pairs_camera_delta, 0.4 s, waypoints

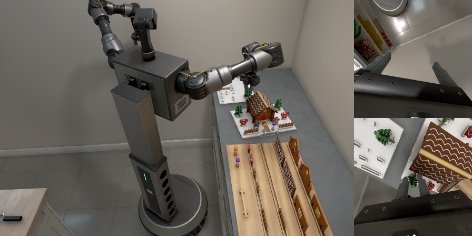R 450 -167 1618, 10 73 67, 71 42 -56, 24. L -244 -495 1851, 10 73 67, -80 -34 49, 110. Base. Camera 1189, -10 -73 -67

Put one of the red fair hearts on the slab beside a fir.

R: position x=-7 y=+62 z=-45 rotation rx=-3.2 ry=-22.8 rz=-20.1 | L: position x=+0 y=+0 z=+0 rotation rx=+0.1 ry=+0.0 rz=+0.0 | base forward=+0 left=+0 turn_left=+0.0
